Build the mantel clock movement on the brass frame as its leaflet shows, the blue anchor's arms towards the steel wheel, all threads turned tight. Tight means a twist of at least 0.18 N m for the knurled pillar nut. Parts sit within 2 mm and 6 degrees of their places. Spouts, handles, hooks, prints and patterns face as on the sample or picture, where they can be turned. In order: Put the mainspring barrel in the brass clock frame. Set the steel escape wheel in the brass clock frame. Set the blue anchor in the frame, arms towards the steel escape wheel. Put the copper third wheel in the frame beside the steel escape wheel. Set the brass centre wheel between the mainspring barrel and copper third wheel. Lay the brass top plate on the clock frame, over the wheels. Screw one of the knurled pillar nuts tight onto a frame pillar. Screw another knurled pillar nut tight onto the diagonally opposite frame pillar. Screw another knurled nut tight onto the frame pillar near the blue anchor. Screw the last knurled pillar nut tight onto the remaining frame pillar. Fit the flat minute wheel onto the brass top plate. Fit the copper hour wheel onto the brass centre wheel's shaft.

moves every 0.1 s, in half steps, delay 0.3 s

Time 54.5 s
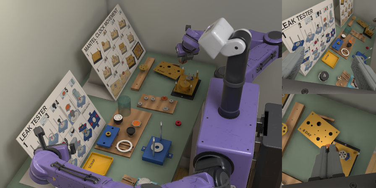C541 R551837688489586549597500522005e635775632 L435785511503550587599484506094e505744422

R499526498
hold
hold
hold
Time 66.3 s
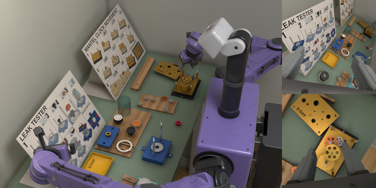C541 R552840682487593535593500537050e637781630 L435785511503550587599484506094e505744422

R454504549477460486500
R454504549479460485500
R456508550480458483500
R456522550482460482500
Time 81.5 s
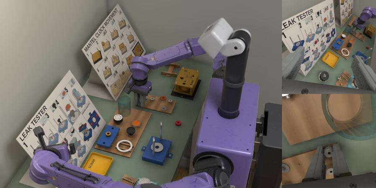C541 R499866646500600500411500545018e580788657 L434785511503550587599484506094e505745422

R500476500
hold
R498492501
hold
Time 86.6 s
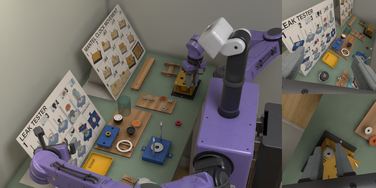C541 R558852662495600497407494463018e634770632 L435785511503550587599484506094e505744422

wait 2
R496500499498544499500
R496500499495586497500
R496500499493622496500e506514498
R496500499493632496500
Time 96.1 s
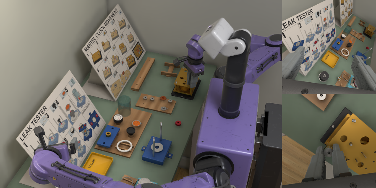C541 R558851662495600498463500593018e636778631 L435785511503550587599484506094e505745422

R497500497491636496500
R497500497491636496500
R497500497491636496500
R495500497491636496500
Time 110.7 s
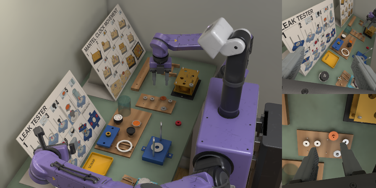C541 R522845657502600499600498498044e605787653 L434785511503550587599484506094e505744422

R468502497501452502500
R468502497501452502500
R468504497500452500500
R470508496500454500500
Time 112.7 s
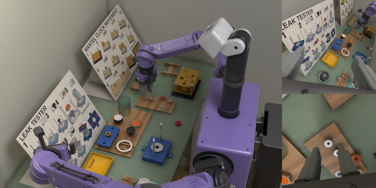C541 R506859656500600500570500571034e588782657 L435785511503550587599484506094e505744422

R498518501500500500500
hold
hold
R502500499500500500466
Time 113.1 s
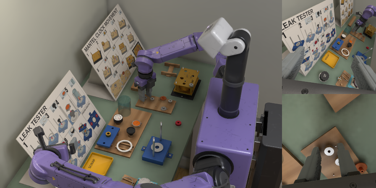C541 R505865656500600500570500571034e585782657 L434785511503550587599484506094e505744422

hold
hold
hold
hold
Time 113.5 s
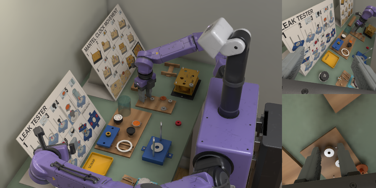C541 R505866656500600500570500571021e584782657 L434785511503550587599484506094e505744422

R500494500
R500488500
R500478500
R500472500
R500472500
R500476500
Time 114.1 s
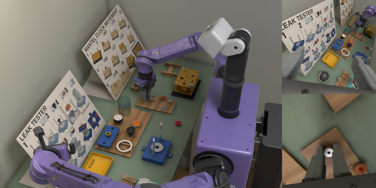C541 R505865656500600500570500571018e585782657 L434785511503550587599484506094e505744422

R500486500
R500492500
hold
hold
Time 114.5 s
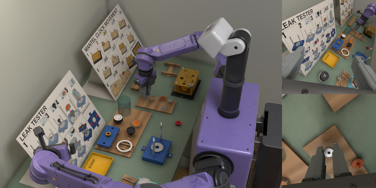C541 R505861656500600500570500571018e586782657 L435785511503550587599484506094e505744422

hold
R500498500500456500500
R500496500500412500500
R500494500500378500500
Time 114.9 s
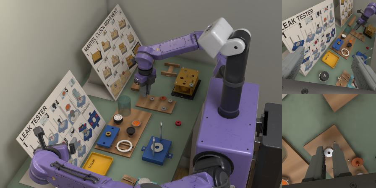C541 R505860656500600500570500571018e586782657 L434785511503550587599484506094e505744422

R499494498498368501500
R500494500498366501500
R500494500498366501500
R500494500500366500500
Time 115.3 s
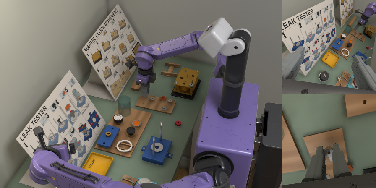C541 R505859656500600500519500598018e586782657 L434785511503550587599484506094e505744422

R500494500500374500500
R500486500500410500500
R502474501500450500500
R508452506500480500500
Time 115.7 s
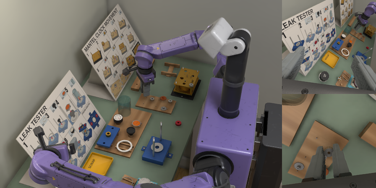C541 R505858656500600500452500588018e586782657 L435785511503550587599484506094e505744422

R518436513500486500500
R537434529500480500500
R555446546500470500500
R569464559500462500500e567524487
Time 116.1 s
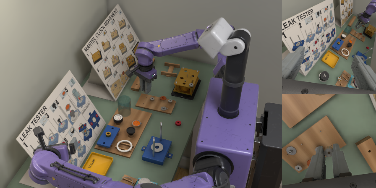C541 R506853657500600500427500569018e588782657 L434785511503550587599484506094e505744422

R577480565499456498500e566520483
R582488568499456498500
R582490568499454498500
R582488568500454500500
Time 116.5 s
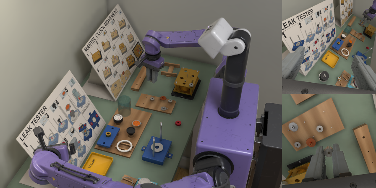C541 R515844664499600500416499555018e597785655 L435785511503550587599484506094e505744422

R582490568502454499500
R582490568502454499500
R580490568502456499500
R580488568500456500500
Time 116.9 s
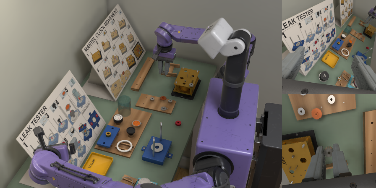C541 R529843676500600499405500530018e608788652 L434785511503550587599484506094e505745422

R577490565500456500500
R566500556499462498500
R552512543501470498500
R533522526502482499500
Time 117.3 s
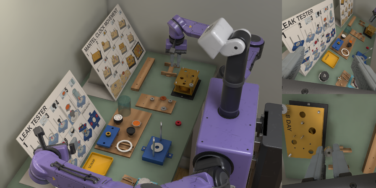C541 R542841688499600500400499504018e616789648 L435785511503550587599484506094e505745422

R517526514502490499500
R506520505500496500500
hold
hold
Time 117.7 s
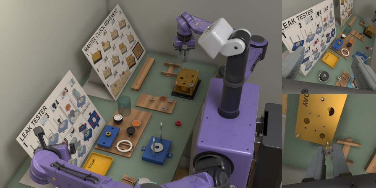C541 R551843695500600500401500488018e619788646 L435785511503550587599484506094e505745422

hold
R499508498
R499518498
R499526498
R500528500
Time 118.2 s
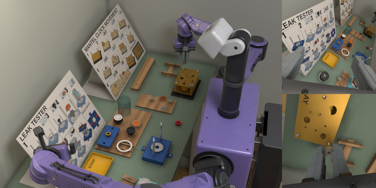C541 R551845696500600500401500487018e619789646 L435785511503550587599484506094e505745422

R500524500
R500518500
R500514500
R500510500
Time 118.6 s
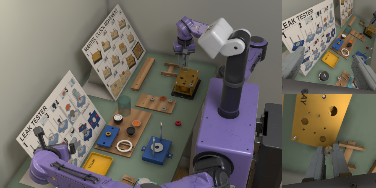C541 R551849695500600500401500487018e619789646 L435785511503550587599484506094e505745422

R500506500
hold
hold
R500502500502544501500
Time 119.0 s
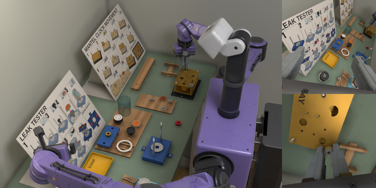C541 R551851695500600500401500487018e619790646 L435785511503550587599484506094e505745422

R500502500501590502500
R500502500501626502500
R500502500501636502500
R500502500501638502500
R498502501501638502500
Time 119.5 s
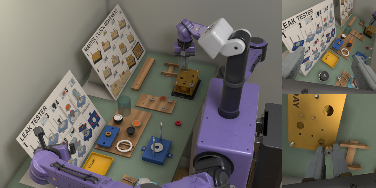C541 R551851695500600501401500516018e619791646 L435785511503550587599484506094e505745422

R498502499501638502500
R498502501501638502500
R498504501501638502500
R498504501501638502500
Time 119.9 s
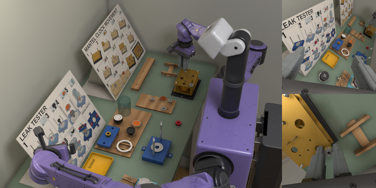C541 R551851695500600500435500576018e619794645 L435785511503550587599484506094e505745422

R498504501501638502500
R498504501501638502500
R498504501501638502500
R498504501500638500500
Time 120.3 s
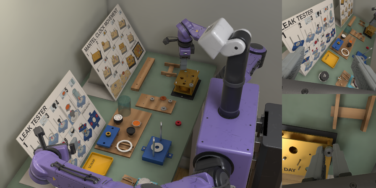C541 R551851695500600500520500598018e618799644 L435785511503550587599484506094e505745422

R498504501500638500500
R498504501500638500500e489540491
R498504501500638500500
R498504501501638502500
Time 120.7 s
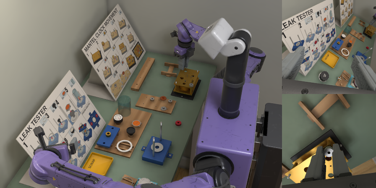C541 R551851695500600500584500554018e617803644 L435785511503550587599484506094e505745422

R498504501501638502500
R498504501501640502500
R498504501501640502500
R498504501501640502500
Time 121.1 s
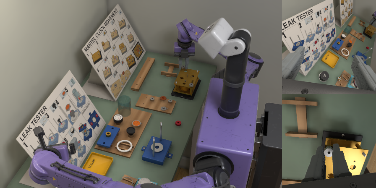C541 R551851695500600501599500486018e616808642 L435785511503550587599484506094e505745422

R498504501501638502500
R498504501501638502500
R498504501501638502500e489524491
R498504501501638502500e496512495
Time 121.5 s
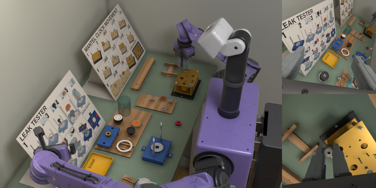C541 R551851695501600501558500419018e613814641 L435785511503550587599484506094e505745422

R498504501501638502500e501504496
R498504501501630502500
R498504499501594502500
hold
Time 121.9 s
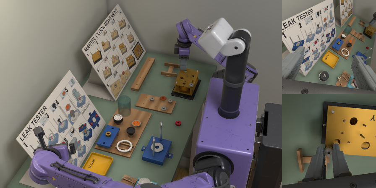C541 R551851695500600500482500402018e611818640 L435785511503550587599484506094e505744422

R498504499500518500500
hold
hold
R499504498500500500510
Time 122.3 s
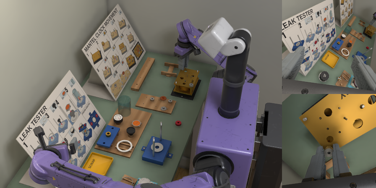C541 R551851695500600501430501429018e610819639 L435785511503550587599484506094e505744422

R499504498500500500508
hold
hold
R500500500500492500500
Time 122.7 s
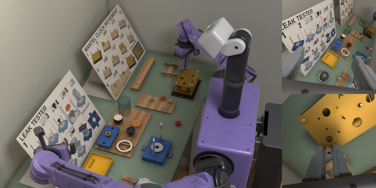C541 R551852695500600501428500430028e610820639 L435785511503550587599484506094e505744422

R500500500500454500500
R501500502500412500500
R500498500500380500500
R500498500500366500500
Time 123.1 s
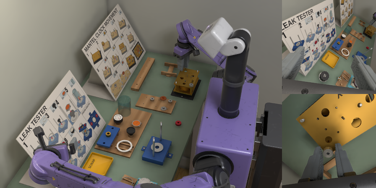C541 R551852695500600501429501430026e610820639 L435785511503550587599484506094e505744422

R500500500500364500500
R500498500500362500500
R500500500500364500500
R500498500500362500500
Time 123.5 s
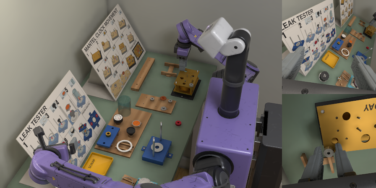C541 R551852695500600501480501402026e613815641 L434785511503550587599484506094e505744422

R500500500500364500500
R500500500500364500500
R500500500500364500500
R500498500500362500500
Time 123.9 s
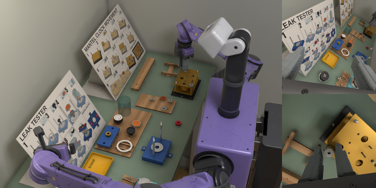C541 R551852695500600500565500424026e616807643 L435785511503550587599484506094e505744422

R502498499502362499500
R500498500500362500500
R500500500500364500500
R500500500500364500500
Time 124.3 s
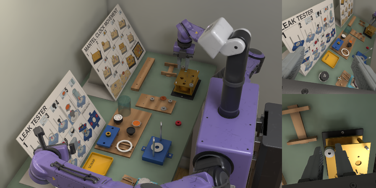C541 R551852695500600500599500484026e617802644 L435785511503550587599484506094e505744422

R500500500501364502500
R500498500500362500500
R500498500500362500500
R500498500500362500500
